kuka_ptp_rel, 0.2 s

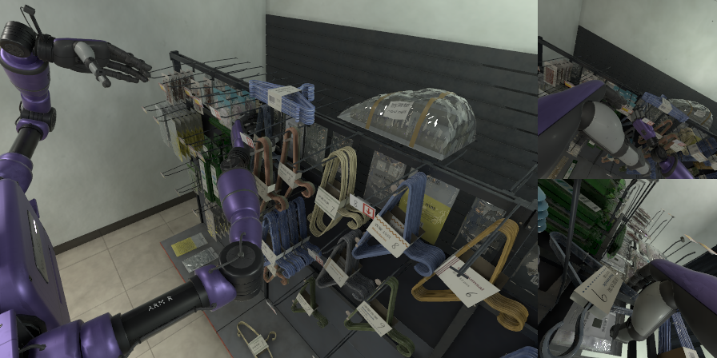R joints 90 9 -88 74 -19 -25 24, 1057 179 1637, 100 7 3, -8 98 21, 115, tips 26 11 218, 37 152 219, 7 152 219, -22 153 212, -48 156 191. L joints 108 67 -38 121 90 -91 111, 559 356 1943, 44 -76 -48, -86 -51 2, 168, tips 26 19 216, 37 -182 218, 7 -183 219, -22 -184 213, -49 -181 180. Torso joints 782. Camera 294 -831 2247, 50 65 -57, 79 -61 0

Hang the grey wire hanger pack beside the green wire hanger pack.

R: PTP_REL {A1 0.03, A2 0.04, A3 -0.01, A4 0.10, A5 0.03, A6 -0.06, A7 -0.01}
R: GRIP(104.7)
R: SET_thumb({thumb_x 0.2, thumb_y 5.6, thumb_z 0.2})
R: SET_index({index_x 0.0, index_y -5.7, index_z 0.2})
R: SET_middle({middle_x 0.1, middle_y -5.4, middle_z 0.1})
R: SET_ring({ring_x 0.0, ring_y -4.9, ring_z 0.0})
R: SET_little({little_x 0.0, little_y -4.2, little_z -0.2})
